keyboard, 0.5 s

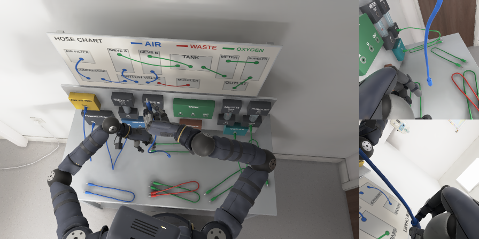R -104 793 410, -39 2 92, -92 0 -39, 1, tips 15 35 124, 16 59 126, 7 45 62, -10 43 55, -22 42 50. L -157 1186 396, 16 94 -30, -97 8 -25, 21, tips 15 -22 124, 15 -72 125, 6 -43 74, -10 -40 66, -22 -39 60. Base. Camera 1442, 0 91 42, 100 1 0

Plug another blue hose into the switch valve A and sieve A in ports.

R> x1 L> d78 f48 w6 k14 q6 l7 x1
